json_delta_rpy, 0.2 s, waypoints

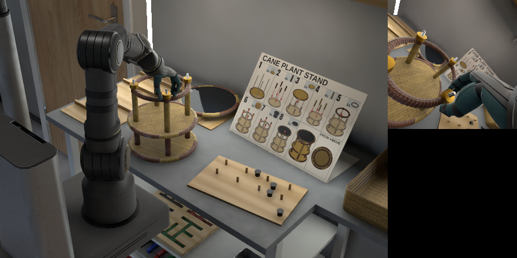R 436 174 244, 0 0 -100, 99 -14 0, 34, tips 12 16 105, 17 63 105, 3 62 105. Base. Camera -543 -833 1005, 62 57 -53, 68 -74 1

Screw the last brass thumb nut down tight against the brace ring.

{"arm": {"position": {"x": 1.0, "y": 1.6, "z": -1.0}, "rotation": {"roll": -0.1, "pitch": -0.4, "yaw": 3.8}, "grip": 0.43, "thumb": {"thumb_x": 0.3, "thumb_y": -0.3, "thumb_z": 0.1}, "index": {"index_x": -0.2, "index_y": 0.0, "index_z": 0.0}, "middle": {"middle_x": 0.6, "middle_y": 0.8, "middle_z": 0.6}}, "base": {"forward": 0.1, "left": 0.0, "turn_left": 0.0}}
